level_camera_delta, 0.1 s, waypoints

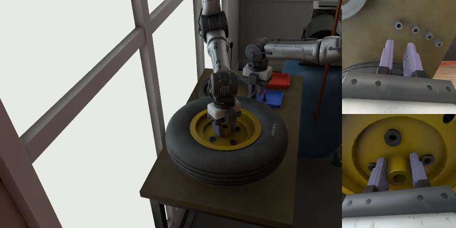R 109 701 858, 0 100 0, 90 0 43, 38. L 259 708 1079, 0 100 1, 84 1 -55, 21. Camera 837, -6 59 81, 100 10 0

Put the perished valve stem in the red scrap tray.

R500475499499500499462 L499500500499499500500
